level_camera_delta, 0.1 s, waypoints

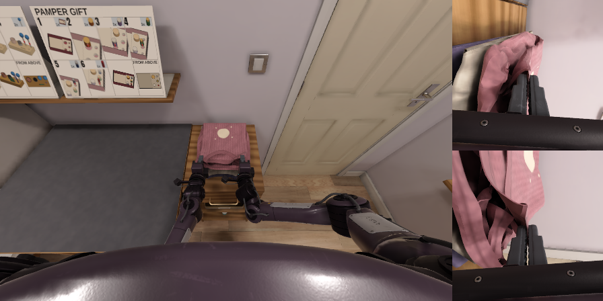R 80 667 430, 0 26 97, 0 -97 26, 2. L -124 668 427, 0 26 97, 0 -97 26, 3. Base. Head 0 54. Camera 768, 0 81 58, 100 0 0

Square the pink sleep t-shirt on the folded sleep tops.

R500499483499500500501 L499499489501500499501 B501500500 E505504
